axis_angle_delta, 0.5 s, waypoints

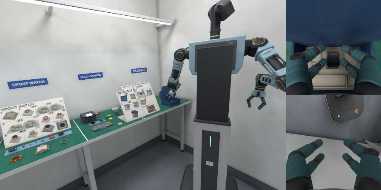R 216 -296 111, -4 13 -99, 24 96 12, 43, tips 19 -30 131, 19 29 131, -19 29 131, -19 -29 131. L 497 475 58, 25 52 -82, 90 -43 0, 32, tips 19 25 130, 19 -23 130, -19 -22 130, -19 24 130. Base. Camera -1052 1 506, 86 46 -23, 46 -88 -8

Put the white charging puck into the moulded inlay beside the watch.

right position: 5.4 1.0 0.7; rotation: 0.42 0.06 -0.91 35.8; thumb: 0.0 0.0 0.0; index: 0.0 0.0 0.0; middle: 0.0 0.0 0.0; ring: 0.0 0.0 0.0
left position: -1.7 -2.9 19.2; rotation: 0.47 -0.45 -0.76 25.5; gripper: 3.9; thumb: 0.0 0.2 0.2; index: 0.0 -0.5 0.1; middle: 0.0 -0.5 0.1; ring: 0.0 0.4 0.2
base: 0.0 0.0 0.0
